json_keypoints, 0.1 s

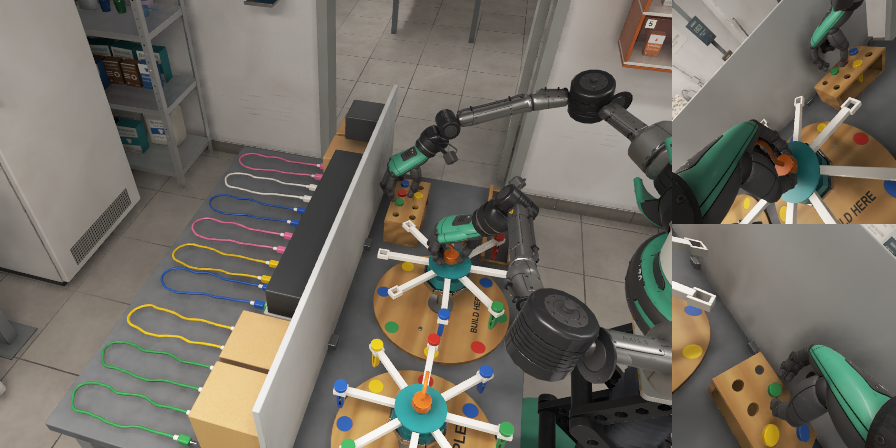R 613 -300 104, -1 1 -100, 91 42 -1, 31, tips 14 23 124, 23 70 125, 6 70 125, -10 40 66, -22 39 59. L 457 -54 170, -1 1 -100, -98 20 1, 23, tips 15 -25 124, 22 -63 126, 4 -64 126, -12 -57 122, -28 -60 109. Base. Camera 451 790 1023, 22 -70 -68, -96 -29 -1
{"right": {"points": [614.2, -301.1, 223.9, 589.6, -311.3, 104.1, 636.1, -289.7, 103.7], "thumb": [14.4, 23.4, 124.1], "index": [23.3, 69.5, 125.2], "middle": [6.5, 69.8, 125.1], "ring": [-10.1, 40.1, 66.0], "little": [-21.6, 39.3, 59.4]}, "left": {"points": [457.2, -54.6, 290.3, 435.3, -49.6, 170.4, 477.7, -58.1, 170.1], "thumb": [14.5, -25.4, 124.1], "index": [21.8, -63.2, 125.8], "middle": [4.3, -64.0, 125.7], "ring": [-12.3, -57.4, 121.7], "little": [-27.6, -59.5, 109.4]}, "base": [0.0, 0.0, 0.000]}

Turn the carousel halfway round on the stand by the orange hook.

{"right": {"points": [614.1, -301.0, 224.6, 589.6, -311.2, 104.7, 636.2, -289.6, 104.4], "thumb": [13.9, 23.0, 124.1], "index": [22.7, 68.7, 125.2], "middle": [6.5, 69.2, 125.1], "ring": [-10.2, 40.4, 65.9], "little": [-20.8, 39.4, 59.0]}, "left": {"points": [457.5, -55.9, 291.9, 445.1, -47.1, 172.0, 469.1, -62.6, 171.8], "thumb": [19.4, -61.6, 109.3], "index": [20.0, -41.1, 117.2], "middle": [4.8, -50.9, 120.2], "ring": [-12.3, -57.3, 121.8], "little": [-27.5, -59.5, 109.4]}, "base": [0.0, -0.1, 0.000]}
